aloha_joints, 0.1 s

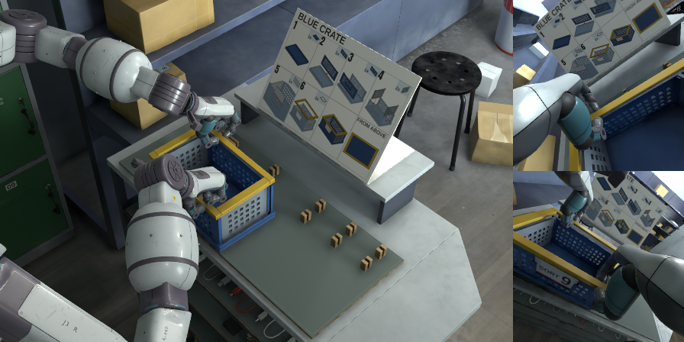R joints 53 41 -55 123 21 -80 55, 617 -79 140, 7 3 -100, 98 16 8, 3, tips 24 41 133, 27 74 135, 9 55 80. L joints 81 39 -80 103 29 -78 77, 761 117 146, 7 4 -100, -98 -16 -8, 4, tips 24 -39 133, 27 -72 135, 9 -55 82. Torso joints 522. Base. Camera 150 -1083 1361, 37 61 -70, 86 -52 0
[1.413, 0.687, -1.400, 1.806, 0.500, -1.356, 1.345, 0.03, 0.024, -0.039, 0.133, 0.027, -0.072, 0.135, 0.009, -0.055, 0.082, 0.922, 0.713, -0.955, 2.152, 0.370, -1.398, 0.953, 0.03, 0.024, 0.041, 0.133, 0.027, 0.074, 0.135, 0.009, 0.055, 0.080, 0.522, 0.000, 0.000, 0.000]

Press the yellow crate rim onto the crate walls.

[1.414, 0.684, -1.400, 1.802, 0.504, -1.358, 1.342, 0.00, 0.024, -0.042, 0.132, 0.027, -0.069, 0.134, 0.009, -0.054, 0.082, 0.918, 0.717, -0.952, 2.151, 0.374, -1.389, 0.954, 0.00, 0.024, 0.043, 0.131, 0.027, 0.071, 0.134, 0.009, 0.055, 0.081, 0.522, 0.000, 0.000, 0.000]
